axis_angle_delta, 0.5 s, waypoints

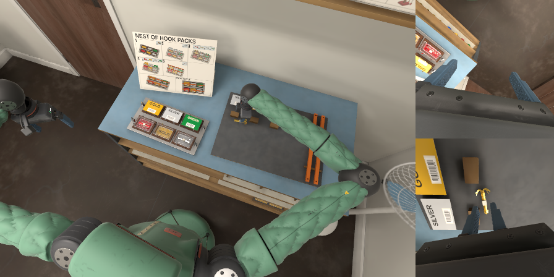R 741 -258 62, 0 -1 -100, -99 -11 0, 24. L 445 470 291, 0 0 -100, -34 94 0, 110. Base. Camera 214 -148 1000, 37 5 -93, 17 -99 2

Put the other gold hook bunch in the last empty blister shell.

right position: 0.1 0.2 -4.0; rotation: 0.05 -0.11 -0.99 4.1
left position: 0.0 0.0 0.0
base: 0.0 0.0 0.0
